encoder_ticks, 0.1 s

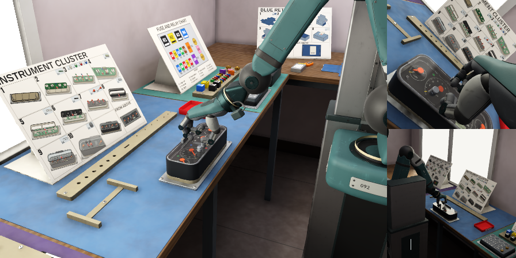R joints 87 10 141 -16 0, 101 -437 73, 1 -14 -99, 6 -99 14, 8, tips 17 31 103, 18 65 108, 6 43 74. Torso joints 506. Base. Camera 864 -96 514, -82 -38 -43, -42 91 -1
3034,2160,3653,1870,2049,8,17,31,103,18,65,108,6,43,74,506,0,0,2048

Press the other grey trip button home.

3033,2156,3654,1871,2049,11,17,28,108,18,65,108,6,43,75,505,0,0,2048
